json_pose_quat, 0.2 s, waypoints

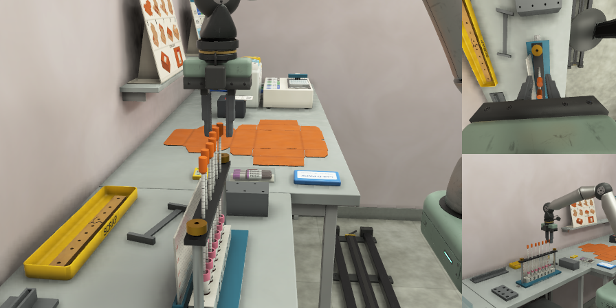R 549 99 237, 0 -1 -100, -100 0 0, 26. Camera 451 895 442, 9 -95 -30, -100 -9 0
{"arm": {"position": [0.549, 0.099, 0.237], "rotation": [0.004, 0.708, -0.706, 0.003], "gripper": 0.026}}

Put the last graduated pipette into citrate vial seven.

{"arm": {"position": [0.549, 0.093, 0.238]}}
